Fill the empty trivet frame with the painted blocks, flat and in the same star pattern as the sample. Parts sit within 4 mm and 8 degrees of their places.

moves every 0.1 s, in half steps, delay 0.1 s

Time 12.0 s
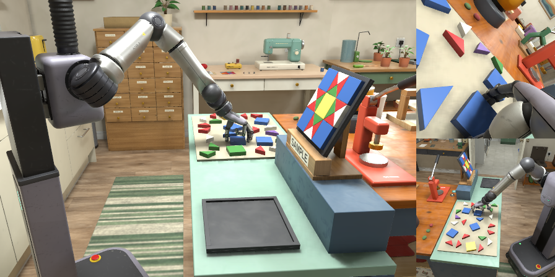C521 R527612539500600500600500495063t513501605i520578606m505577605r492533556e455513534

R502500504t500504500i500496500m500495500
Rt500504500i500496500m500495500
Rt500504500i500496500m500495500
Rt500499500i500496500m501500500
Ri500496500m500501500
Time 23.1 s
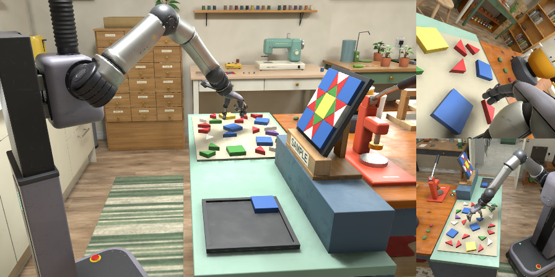C521 R525600571500600500585500552071t513497605i520581606m506580606r492534555e467509518

R502538518
hold
R502510504500498500500
hold
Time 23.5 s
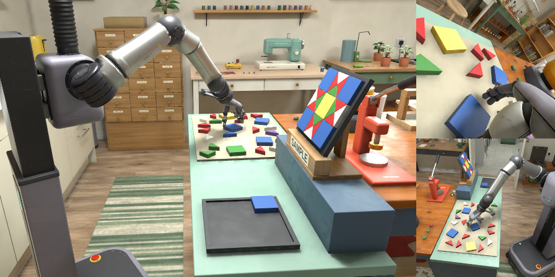C521 R525608575500600500580500560071t513497605i520581606m506580606r492534555e470516521

hold
hold
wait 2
R505504503
hold
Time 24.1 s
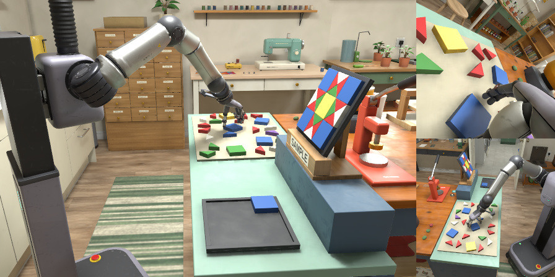C521 R524608575500600500580500561071t513497605i520581606m506580606r492534555e470516521

hold
hold
hold
R504516505t500505500i500496500m500496500
R505526506
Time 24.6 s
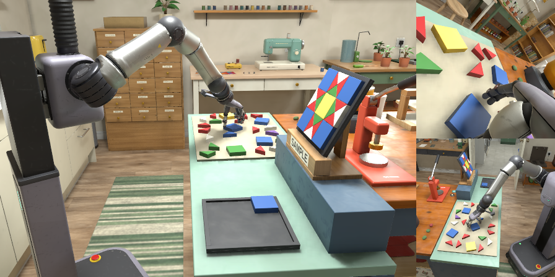C521 R525609575500600500580500561069t513498605i520580606m506580606r492534555e471516521

R505526506t499505500m500496500
Rt499504500i500497500m500495500
Rt500505500i500497500m500495500
Ri500497500m500495500
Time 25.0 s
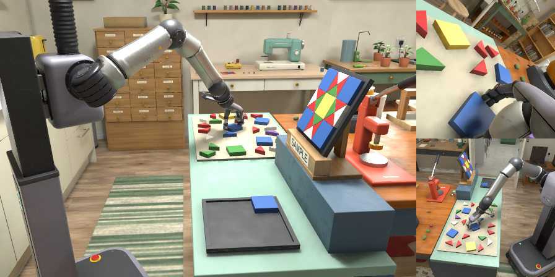C521 R525612576500600500580500561059t512504605i520576606m505574606r492534555e471518522

Rt500504500i500497500m500495500
Rt500499500i500497500m500500499
Ri500496500
hold
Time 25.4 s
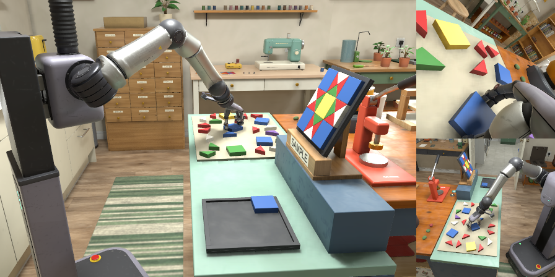C521 R525612575500600500580500561056t513504605i520573606m505573605r492534555e471518522

Rt500505500i500501500m500498500
Rt500510500i500499500m500495500r500500498
R502496504t501514500i500497500m500494500
R502482504t501512500i499495500r500500497
R501462496i499494499m500493499
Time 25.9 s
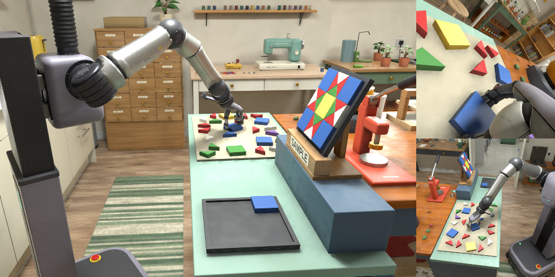C521 R525610576500600500580500561053t513507605i520573606m505572605r492534553e471518522

R499442484t500511499i499494500r500500498
R493428461500502500500r500500498e493430429
R486422432500504500500i500495500r500500498
R480420399500506500500
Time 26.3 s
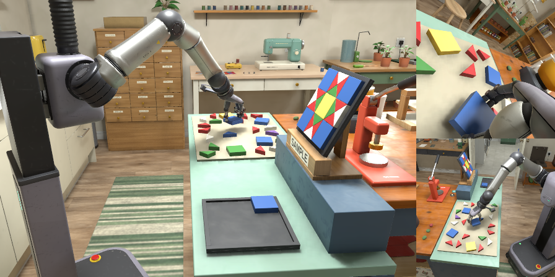C521 R524601571500600500580500560053t513506605i520572606m505572605r492534551e470512516

R475424371499508502500r500501498
R472438351499508502500
R470462340499508502500
R473482335499508502500r500501498
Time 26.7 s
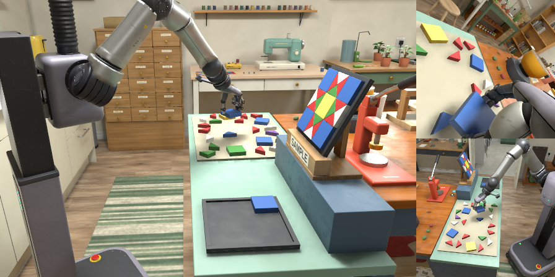C521 R521588549501600500582499557053t513506605i520572605m506572605r492535549e463496502

R476496335499510502500
R480502333499512502500
R484504333499512502500
R488506346499512502500e471494387
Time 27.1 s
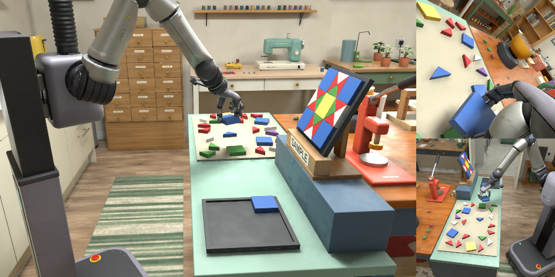C521 R517586516500600501586499551053t513506605i520572605m506572605r492536547e453487483

R491508365499510502500e475494438
R493510383499510502500e480492491
R498508387499512502500e491492528
R505504370497514501500e510500546
